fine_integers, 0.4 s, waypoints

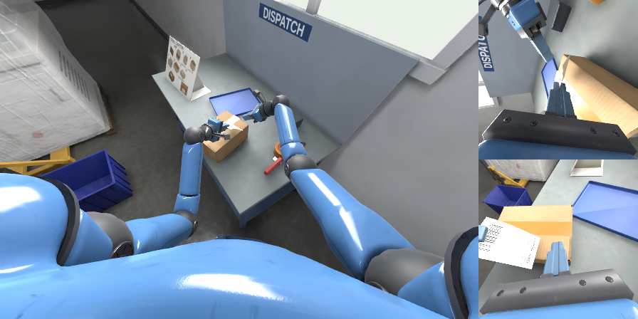R 753 46 179, 29 68 -67, 92 -39 0, 0. L 648 138 212, 78 -38 -50, -45 21 -86, 0. Base. Camera 102 14 787, 53 5 -85, 11 -99 0
75330,4645,17923,-21004,-13982,-9290,0,64769,13763,21191,-12499,19826,-11463,22,0,0,0

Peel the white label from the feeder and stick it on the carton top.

75169,4269,18084,-20970,-13950,-9345,41,64602,13415,21358,-12466,19819,-11412,23,576,1630,339
